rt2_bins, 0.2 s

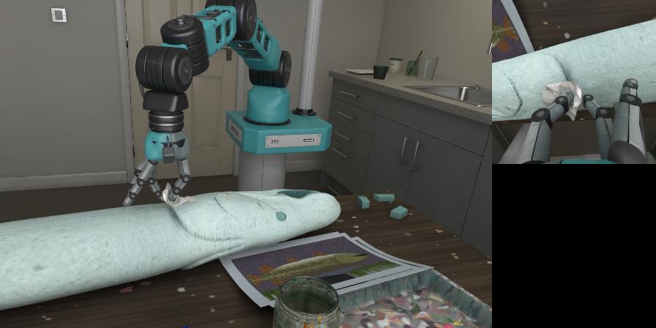R 553 -380 148, 0 -1 -100, 0 -100 1, 0, tips 0 -7 123, 19 73 119, 0 6 125, -19 65 122. Camera 1208 -435 455, -89 28 -35, 28 96 5

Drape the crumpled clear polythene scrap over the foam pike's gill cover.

0 128 128 125 128 128 128 255 128 128 128 128 128 128 128 128 128 128 128 128
